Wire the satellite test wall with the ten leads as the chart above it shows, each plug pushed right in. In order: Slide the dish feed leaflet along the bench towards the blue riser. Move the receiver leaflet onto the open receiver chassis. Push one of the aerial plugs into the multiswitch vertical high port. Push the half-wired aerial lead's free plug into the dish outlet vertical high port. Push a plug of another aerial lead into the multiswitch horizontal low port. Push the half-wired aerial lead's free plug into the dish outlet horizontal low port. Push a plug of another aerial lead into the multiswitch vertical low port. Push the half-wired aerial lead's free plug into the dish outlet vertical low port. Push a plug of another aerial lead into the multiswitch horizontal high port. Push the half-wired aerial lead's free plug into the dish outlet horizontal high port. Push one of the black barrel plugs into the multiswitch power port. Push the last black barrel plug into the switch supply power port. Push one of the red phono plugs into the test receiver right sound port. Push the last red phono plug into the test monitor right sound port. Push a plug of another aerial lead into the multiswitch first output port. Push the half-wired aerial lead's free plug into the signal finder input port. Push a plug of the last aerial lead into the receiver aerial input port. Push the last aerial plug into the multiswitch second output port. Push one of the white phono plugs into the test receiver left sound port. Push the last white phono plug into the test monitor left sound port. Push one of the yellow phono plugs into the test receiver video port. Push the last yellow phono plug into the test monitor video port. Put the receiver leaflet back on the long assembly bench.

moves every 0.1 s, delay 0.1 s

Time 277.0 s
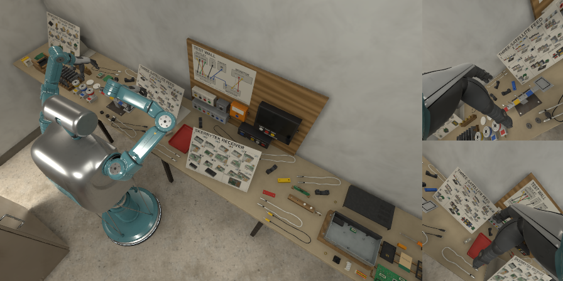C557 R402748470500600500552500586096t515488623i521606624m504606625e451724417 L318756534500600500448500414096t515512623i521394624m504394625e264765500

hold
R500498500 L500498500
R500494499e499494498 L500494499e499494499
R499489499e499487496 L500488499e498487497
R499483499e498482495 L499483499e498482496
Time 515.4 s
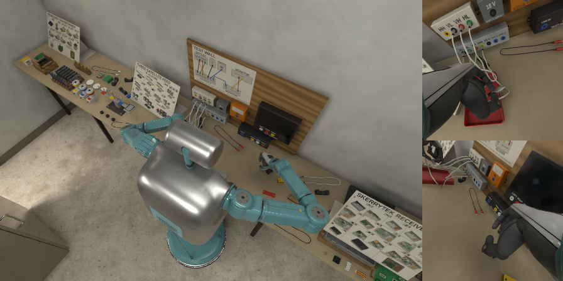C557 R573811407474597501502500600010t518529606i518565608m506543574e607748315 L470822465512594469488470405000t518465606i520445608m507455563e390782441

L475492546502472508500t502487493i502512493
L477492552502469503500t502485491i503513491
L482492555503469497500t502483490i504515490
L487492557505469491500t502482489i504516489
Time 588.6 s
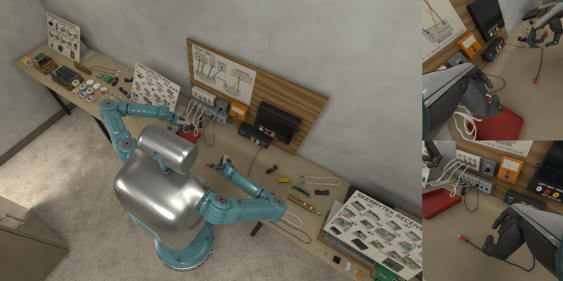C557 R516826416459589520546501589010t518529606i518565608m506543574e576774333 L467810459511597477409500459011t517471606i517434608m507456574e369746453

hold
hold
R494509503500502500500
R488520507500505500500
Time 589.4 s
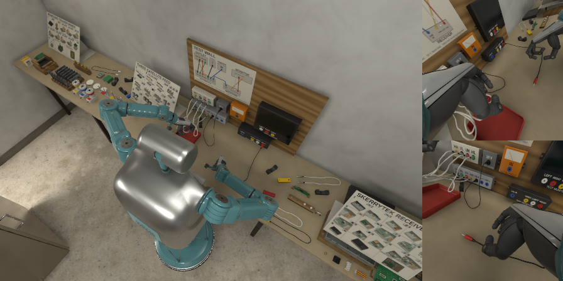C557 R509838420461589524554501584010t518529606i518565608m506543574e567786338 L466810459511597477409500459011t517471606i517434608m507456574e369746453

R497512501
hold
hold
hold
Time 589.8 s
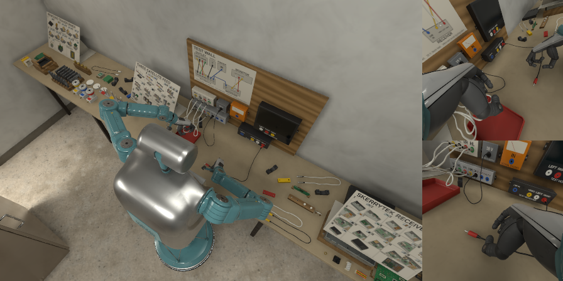C557 R507845421462589526556500583010t518529606i518565608m506543574e564790339 L466810459511597477409500459011t517471606i517434608m507456574e369746453

R496504505500501499500
R491509509
R485515513
R482518515
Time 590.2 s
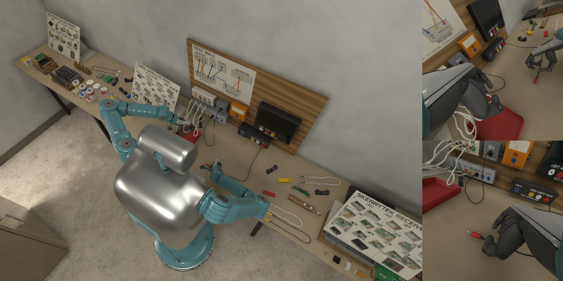C557 R503849425463589526557500582010t518529606i518565608m506543574e559793342 L466810459511597477409500459011t517471606i517434608m507456574e369746453

R486517511
R492514506t500503500i500497500
R497513502t500505500i500495500
R499511500e497501502
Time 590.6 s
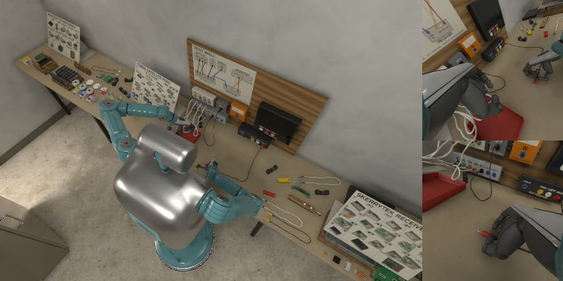C557 R499855428463589526557500582009t518530606i518564608m506543574e554796345 L466810459511597477409500459011t517471606i517434608m507456574e369746453

R500507500i501495500e500499502
Rt500502500i501495500e500500501
Ri501495500
Rt500499500i500499500
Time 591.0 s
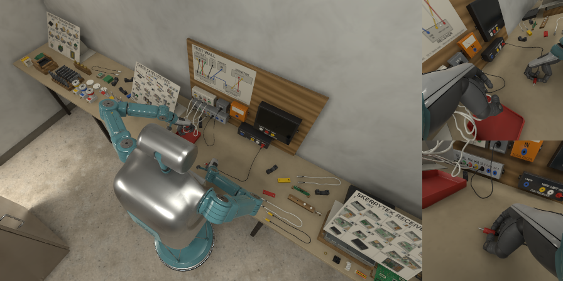C557 R499857428463589526557500582002t518534606i519558608m506543574e554797346 L466810459511597477409500459011t517471606i517434608m507456574e369746453

Rt500505497i501494496m500500499
Rt501513493i502488492m500500497
Rt502515491i503486491
Rt501510494i501490494m500500497
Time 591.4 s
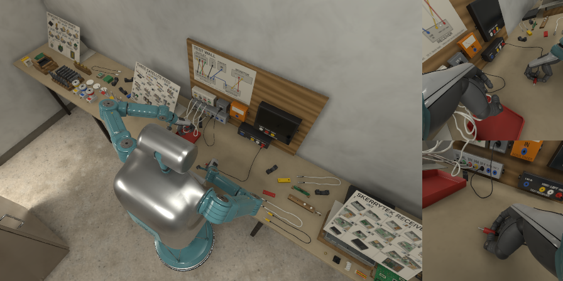C557 R499857428463589526557500582000t518535606i520556607m506543572e554797346 L466810459511597477409500459011t517471606i517434608m507456574e369746453

Rt501508496i500492496m500500497
Rm500500497
Rm500500497
R500498500m500500497
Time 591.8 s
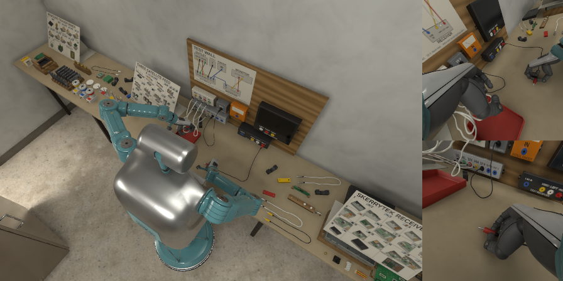C557 R499857428463589526557500582000t518535606i519556607m507543568e554797346 L466810459511597477409500459011t517471606i517434608m507456574e369746453

R501495500
R502489500500501500500m500500497
R505483500499503500500
R515477502497508502500
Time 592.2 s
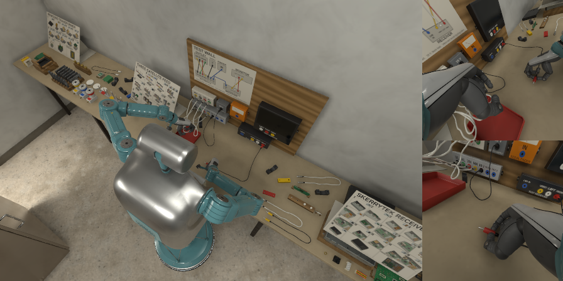C557 R500853428463589526559500581000t518535606i519556607m507543565e555795345 L466810459511597477409500459011t517471606i517434608m507456574e369746453

R527474504496513504500m500501498
R541472505495520506500e516486499
R550472506494526507500e516484499
R555472506493528509500t501510495i502490495m500501499
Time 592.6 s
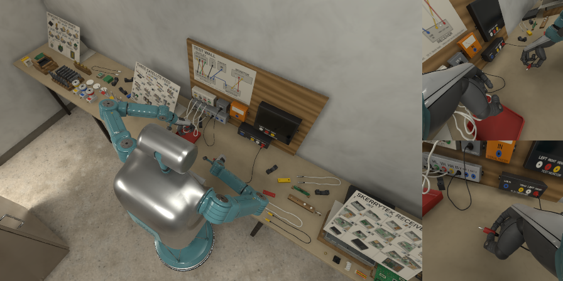C557 R513842430464588529575509565000t518535606i519556607m507544563e560792345 L466810459511597477409500459011t517471606i517434608m507456574e369747453

R556473506494529510500t501512494i502489494
R557473507496529510500t501514492i503487492
R558474507497529510500t501516491i502485491e512486501
R557474507498529510500t502517489i503484489e511485502
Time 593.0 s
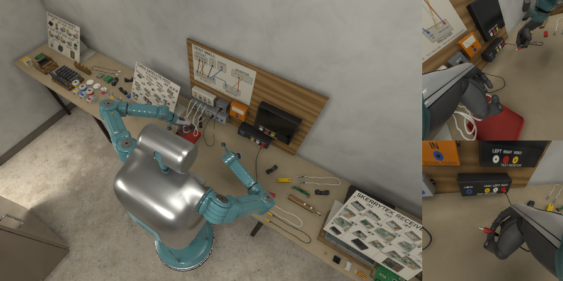C557 R538830433465585538593526527000t518535606i519556607m507545562e565786343 L466810459511597477409500459011t517471606i517434608m507456574e369746453

R557475507499530511500t502518489i503483489e508487503
R556477509500529511500t502520488i504482488e505489506
R553480511501528509500e503490510
R546484517502526506500e499491519
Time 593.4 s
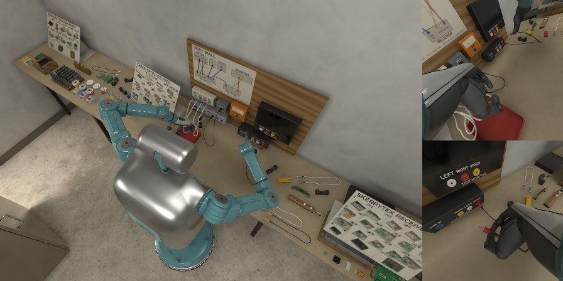C557 R563820437471581551590542486000t518535606i519556608m507545562e569780345 L466810459511597477409500459011t517471606i517434608m507456574e369746453

R538490523502523504500e493492527
R529495528501520502500e488491533
R522497530500516500500
R515499525500512499500
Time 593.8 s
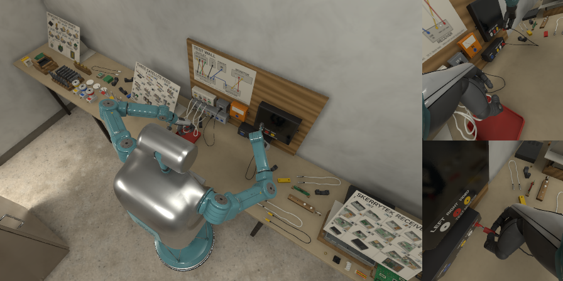C557 R579816449486578561577548457000t518536606i519556608m507545562e565775359 L466810459511597477409500459011t517471606i517434608m507456574e369746453

R509500516500508499500
R504500508
Rt502518489i504483488
R500500500501500499500t501514492i503486492
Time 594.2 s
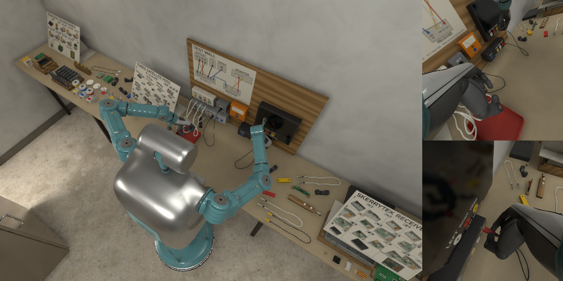C557 R582816454490578561574547451000t518536606i519556608m507545562e562773365 L466810459511597477409500459011t517471606i517434608m507456574e369746453

Rt501509495i502490495m500501499
Ri502491495
R501500501
R503500504499499500500m500499501
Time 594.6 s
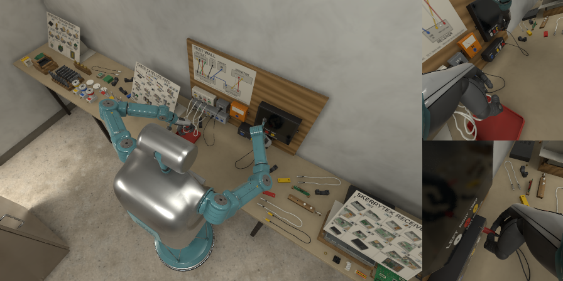C557 R582816454491578562574547452001t518535606i519556608m507546561e562774364 L466810459511597477409500459011t517471606i517434608m507456574e369746453

R505500508498498501500
R506501510498498501500
R506501510499498501500
R504500506
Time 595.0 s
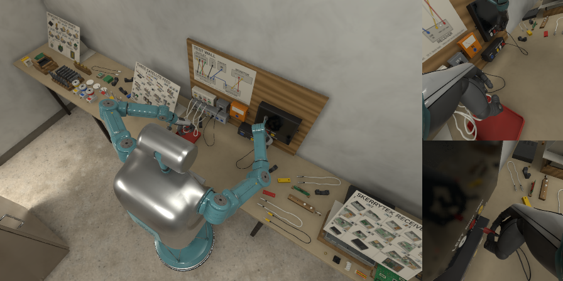C557 R584816457488579560574547452000t518535606i519556608m507545562e560771368 L466810459511597477409500459011t517471606i517434608m507456574e369746453

hold
hold
R501500500
R502500501
R502500502
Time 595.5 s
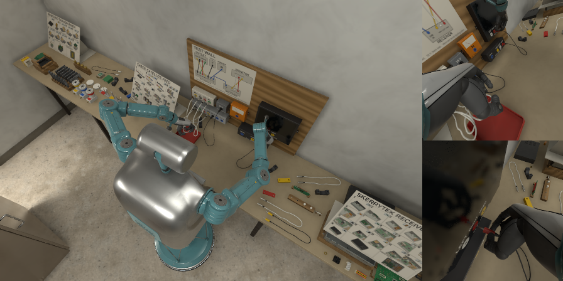C557 R585816458488579560575547453000t518535606i519556608m507545562e560770370 L466810459511597477409500459011t517471606i517434608m507456574e369746453

R502500503
R503500504
R503499505
R502498506500503499500
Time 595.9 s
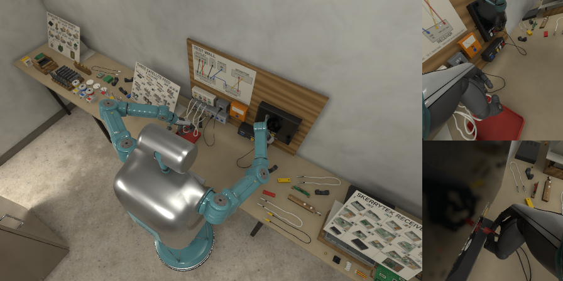C557 R586816460488579560575547453000t518535606i519556608m507545562e558769372 L466810459511597477409500459011t517471606i517434608m507456574e369746453

R501497506501504498500
R500497505501503499500t501510495i501490494
Rt502512494i502488493
Rt502514492i503486491
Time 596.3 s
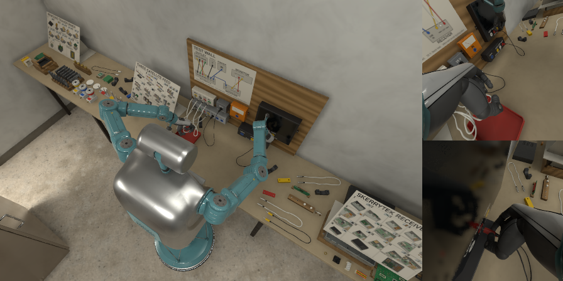C557 R587815461491579561573546450000t517535606i518556608m507545562e557768373 L466810459511597477409500459011t517471606i517434608m507456574e369746453

R501499502t503516491i504485490
Rt503518490i504483489
R500499501t503519488i504482487
hold
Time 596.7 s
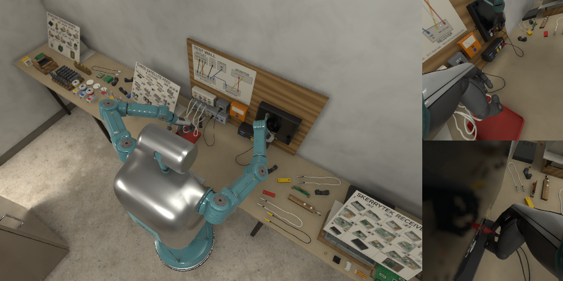C557 R587815461491579561573547450000t518536606i519556608m507545562e557768374 L466810459511597477409500459011t517471606i517434608m507456574e369746453

Ri504481487
hold
hold
R501499502
R502499503
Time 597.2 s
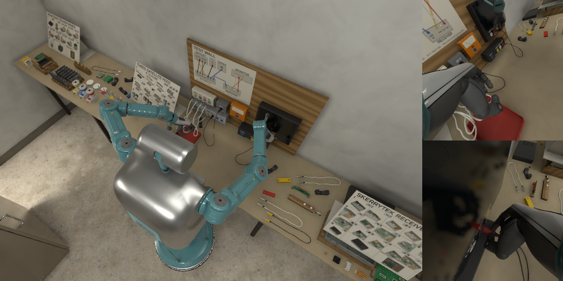C557 R587815461491579561573547450000t518536606i519556608m507545562e557768374 L466810459511597477409500459011t517471606i517434608m507456574e369746453

R502499504
R502498505501500499500
R503498506
R503498507
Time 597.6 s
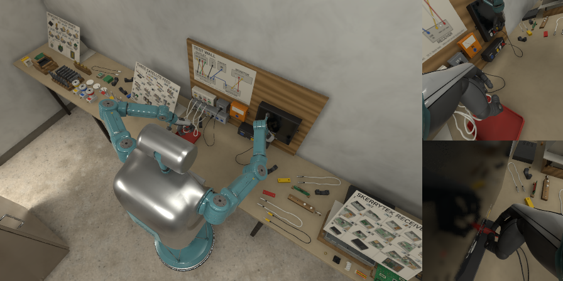C557 R587815462492579561573546450000t517536606i519556608m507545562e556767375 L466810459511597477409500459011t517471606i517434608m507456574e369746453

R503497507
R503497507
hold
R502497505
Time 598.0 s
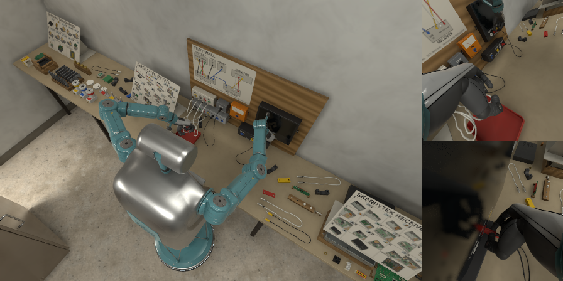C557 R588815463492579561573546450000t516536606i519556609m507545562e555766376 L466810459511597477409500459011t517471606i517434608m507456574e369746453

R501497504
R501498504
hold
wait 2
R502498505
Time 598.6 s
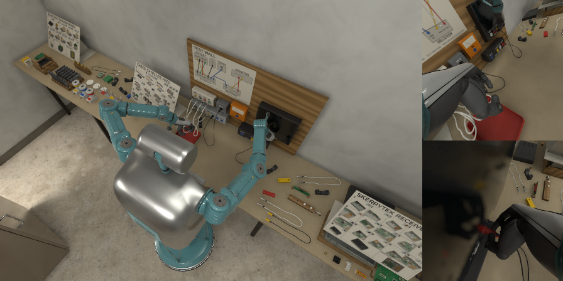C557 R588815463492579561573546450000t516536606i519556609m507545562e555766376 L466810459511597477409500459011t517471606i517434608m507456574e369746453

hold
R502498506
hold
R502498504
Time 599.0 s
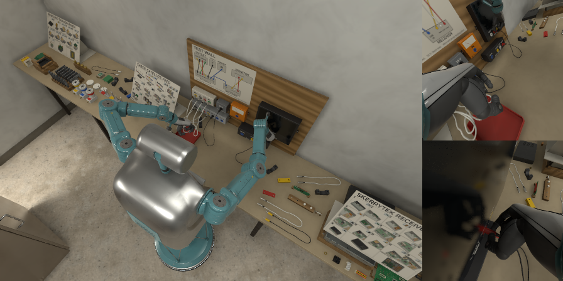C557 R588815463492579561573546449000t516536606i519556609m507545562e555766377 L466810459511597477409500459011t517471606i517434608m507456574e369746453

R501499502
R500499500t504514492i503485490
R499499498t501505498i501494497
R499499497t499500500i500501500
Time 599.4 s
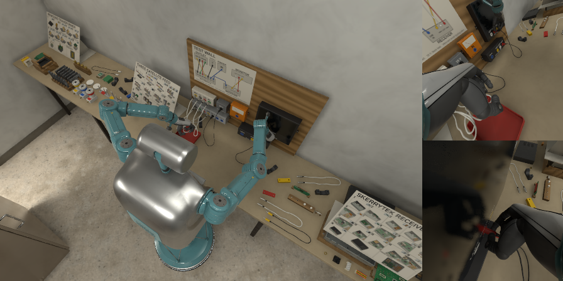C557 R588815463492579561573546450000t517536606i519556609m507545562e556767375 L466810459511597477409500459011t517471606i517434608m507456574e369746453

R499499497t499499500
R499498496t499498500i500502500
R498495492t500497499i500502499
R497491487500499500500t500494501i499507499m500500502
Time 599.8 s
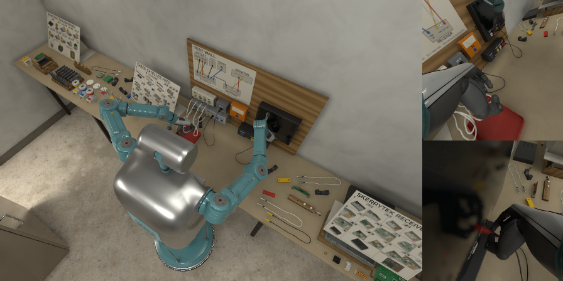C557 R588815462492579561573546450002t516534606i519558609m507545562e557767374 L466810459511597477409500459011t517471606i517434608m507456574e369746453

R492488478500497500500t501495500i499507499m500499506e520507474
R486486469500494501500m500498507
R479487460499490500500m500499507
R474490456499486499500m500500506
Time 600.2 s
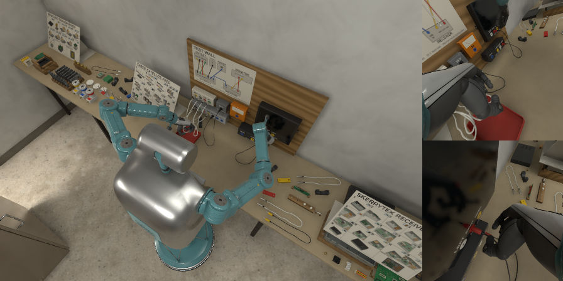C557 R583809451488578561576546455010t517529606i518565608m507543569e567772359 L466810459511597477409500459011t517471606i517434608m507456574e369746453

R473496456498481497500
R475504459497476495500e517503455
R477512462497470492500m500500501
R478517464498466489500
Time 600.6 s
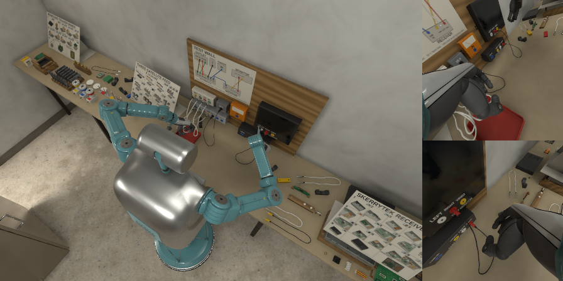C557 R573808434479581555588541474011t517529606i518565608m507543573e573775344 L466810459511597477409500459011t517471606i517434608m507456574e369746453

R478519466500465488500
R478520466501465488500
R478520466503465488500
R479519466505465489500
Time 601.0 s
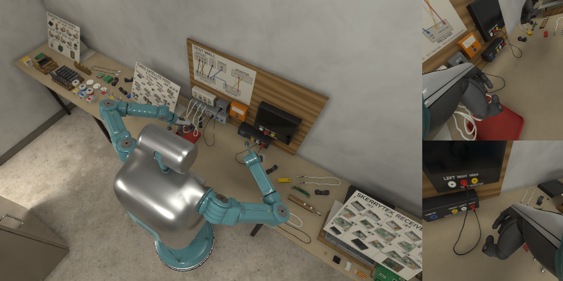C557 R562817417469587539594521528011t517529606i518565608m507543574e577773318 L466810459511597477409500459011t517471606i517434608m507456574e369746453

R479518468506466490500e503481456
R480517471506469491500
R485513477505476494500
R491509485504484497500
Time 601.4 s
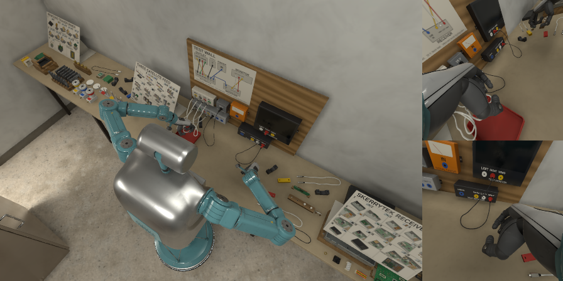C557 R553825403465589530572504569011t517529606i518565608m507543574e577766303 L466810459511597477409500459011t517471606i517434608m507456574e369746453

R496504493
R499501498501498500500
hold
hold
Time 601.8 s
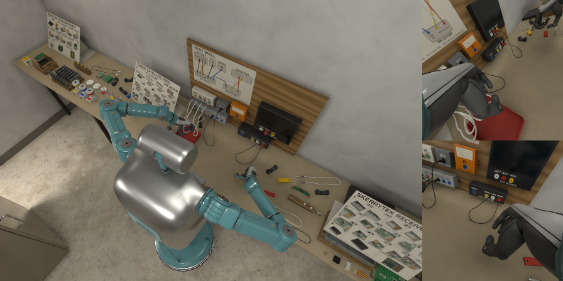C557 R551826400464588530564501577011t517529606i518565608m507543574e577765301 L466810459511597477409500459011t517471606i517434608m507456574e369746453

hold
hold
R501501500
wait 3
B500496500
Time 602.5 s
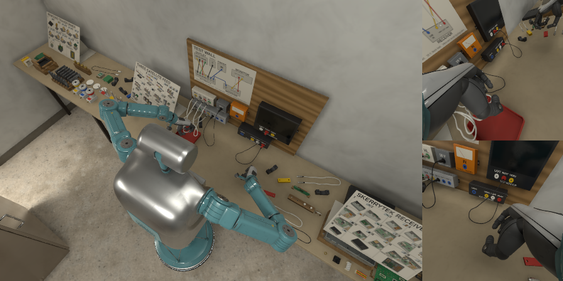C557 R552826400464588530564501577011t517529606i518565608m507543574e577765300 L466810459511597477409500459011t517471606i517434608m507456574e369746453

B500487500
B500473500
B501460500
B501450500
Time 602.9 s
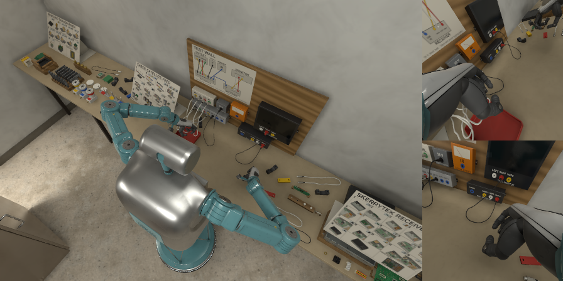C557 R558826396464589529564501577011t517529606i518565608m507543574e586765295 L473811455511597477409500459011t517471606i517434608m507456574e378746447

B501444500
B500441500
B500442500
B501447500
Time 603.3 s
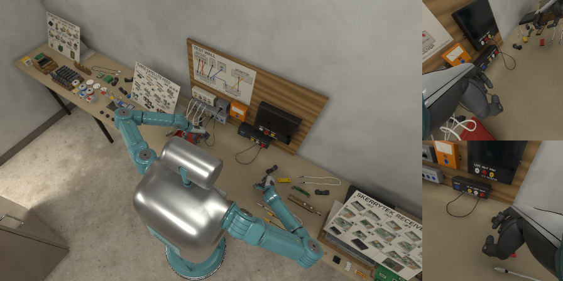C557 R577826384464588530564501577011t517529606i518565608m507543574e603765284 L492810443511597477409500459011t517471606i517434608m507456574e394746436

B501455500
B500466500
B500478500
hold
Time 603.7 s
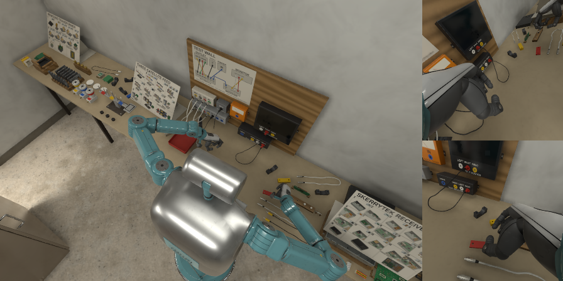C557 R595826372464588530564501577011t517529606i518565608m507543574e620765273 L510810432511597477409500459011t517471606i517434608m507456574e412746425

hold
hold
hold
hold
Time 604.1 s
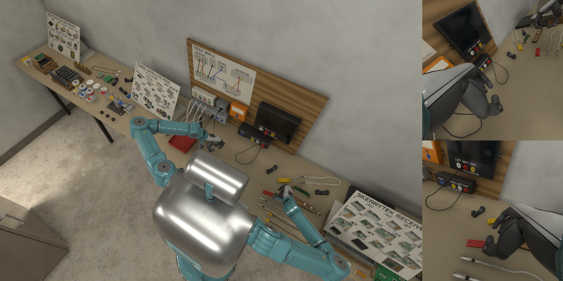C557 R596826372464588530564501577011t517529606i518565608m507543574e622765272 L511811431511597477409500459011t517471606i517434608m507456574e414746424

hold
hold
hold
hold
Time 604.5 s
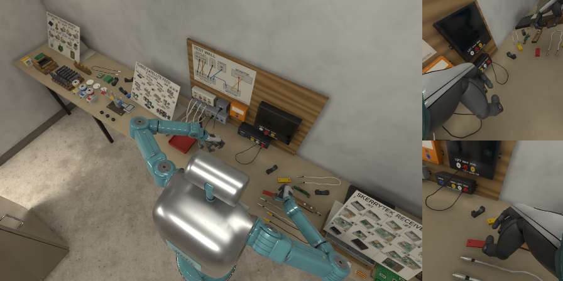C557 R596826372464588530564501577011t517529606i518565608m507543574e622765272 L511810431511597477409500459011t517471606i517434608m507456574e414746424

R502507500500498500500
R502515499500495499500
R496523488500492499500
R489528476500491499500
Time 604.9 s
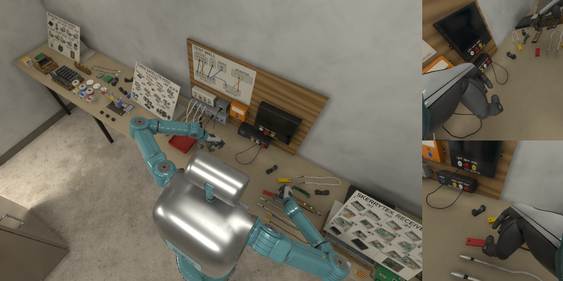C557 R597829371463589528562500579011t517529606i518565608m507543574e622765272 L511810431511597477409500459011t517471606i517434608m507456574e414746424

R484529468500493499500
R482526468500495500500
R486520478500497500500
R493515489
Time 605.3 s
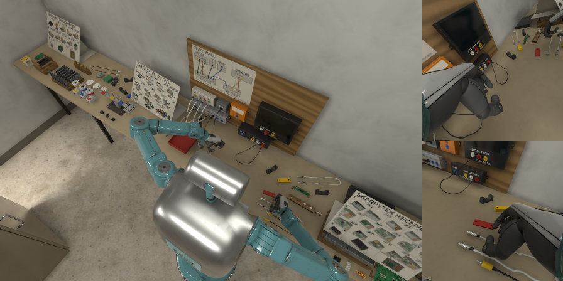C557 R591841359461589524553500585011t517529606i518565608m507543574e619766266 L511810431511597477409500459011t517471606i517434608m507456574e414746424

R498508496
hold
hold
R495504503499499500500
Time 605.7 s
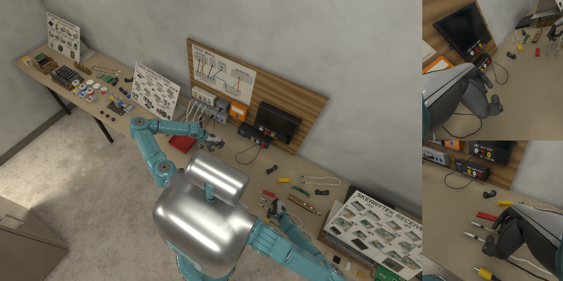C557 R589845356461589524552500585011t517529606i518565608m507543574e618768264 L511810431511597477409500459011t517471606i517434608m507456574e414746424

R490508506
R484513509500499500500
R479517510500499500500
R482517509
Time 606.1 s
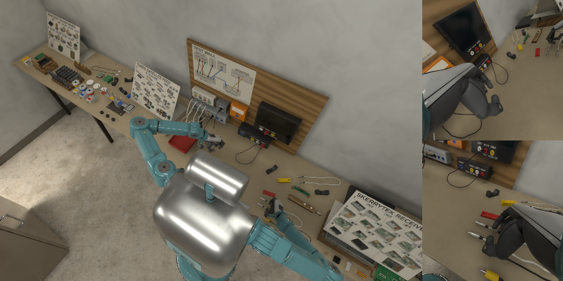C557 R585848359461589523551500586011t517529606i518565608m507543574e617772267 L511810431511597477409500459011t517471606i517434608m507456574e414746424

R489516506
R494513500
R496510496t500503500i500497500
R497507495t500505500i500495500
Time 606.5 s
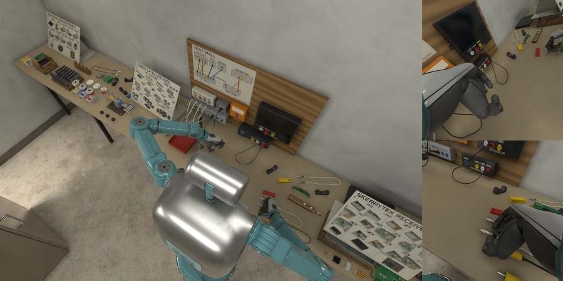C557 R579855361461589523550500586011t517529606i518565608m507543574e613780269 L511810431511597477409500459011t517471606i517434608m507456574e414746424

R497505496
Ri501495500
Ri500495500
Rt500501500i500495500
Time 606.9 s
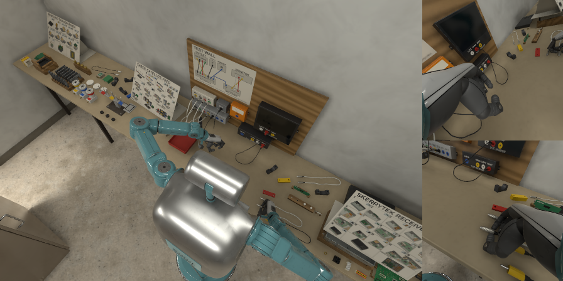C557 R578857359461589523551500586004t517533606i518561608m507543574e612781268 L511810431511597477409500459011t517471606i517434608m507456574e414746424

Rt500502500i500497500
Rt501502498i501497498
Rt501509495i502491494m500500498
Rt502516491i503485490m500500497
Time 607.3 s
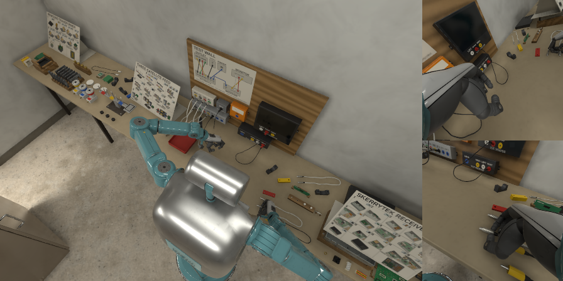C557 R578857359461589523551500586001t518534606i518557608m507543574e612781268 L511810431511597477409500459011t517471606i517434608m507456574e414746424

Rt501512493i502488493m500500497
Rt501509496i502490496m500500497
Rt500507497i500492497m500500497
Ri499492496m500500497
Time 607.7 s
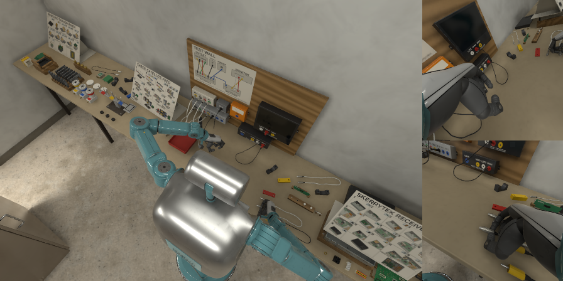C557 R578857359461589523551500586000t518535605i521556607m507543570e612781268 L511810431511597477409500459011t517471606i517434608m507456574e414746424

Rt501509496i499491495m500500497
Rt502511494i502490494m500500497
R500500499t502514492i503487492m500500497e503497502
R500498499t502515491i503486491m500500497e504496502
